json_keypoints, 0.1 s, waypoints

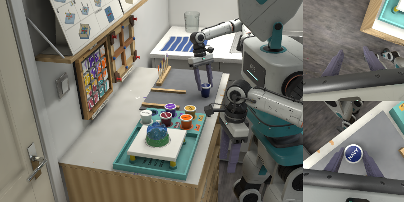R 218 -396 66, -9 28 -96, 95 30 0, 57. L 383 359 176, 10 0 -100, 0 -100 0, 64. Base. Camera 758 1278 953, -13 -87 -48, -98 18 -6
{"right": {"points": [228.9, -429.5, 180.5, 181.6, -407.3, 65.8, 254.9, -384.2, 65.9]}, "left": {"points": [371.0, 359.2, 295.9, 382.4, 316.9, 176.4, 382.7, 401.2, 176.4]}, "base": [0.0, 0.0, 0.000]}

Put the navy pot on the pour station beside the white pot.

{"right": {"points": [251.9, -413.2, 200.6, 207.2, -390.4, 85.8, 275.7, -368.8, 85.9]}, "left": {"points": [371.4, 359.7, 295.8, 382.5, 317.1, 176.5, 383.0, 401.4, 176.2]}}
